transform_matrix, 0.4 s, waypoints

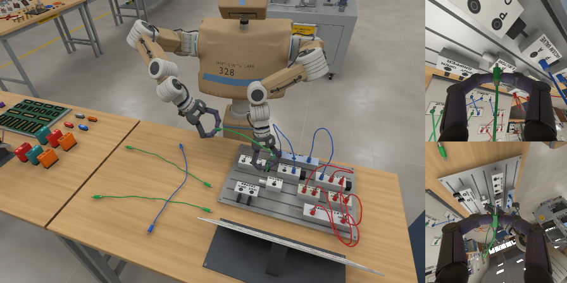R 455 -48 246, -14 62 -77, -90 25 36, 7, tips 0 -13 130, 0 10 130. L 480 149 91, 32 22 -92, -48 88 4, 7, tips 0 13 129, 0 -11 130. Base. Camera 1178 94 871, -72 -16 -68, -18 98 -4
right matrix: -0.420 -0.897 -0.136 0.455 -0.744 0.254 0.618 -0.048 -0.520 0.361 -0.774 0.246; gripper: 0.007; thumb: 0.000 -0.013 0.130; index: 0.000 0.010 0.130
left matrix: -0.815 -0.482 0.321 0.480 -0.433 0.875 0.216 0.149 -0.385 0.037 -0.922 0.091; gripper: 0.007; thumb: 0.000 0.013 0.129; index: 0.000 -0.011 0.130
base: 0.000 0.000 0.000

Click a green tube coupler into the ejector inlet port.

right matrix: -0.081 -0.996 0.045 0.475 -0.781 0.091 0.618 -0.041 -0.619 0.015 -0.785 0.184; gripper: 0.000; thumb: 0.000 0.003 0.117; index: 0.000 -0.012 0.114
left matrix: -0.643 -0.682 0.350 0.514 -0.606 0.731 0.312 0.182 -0.468 -0.012 -0.884 0.080; gripper: 0.000; thumb: 0.000 -0.001 0.120; index: 0.000 0.014 0.112
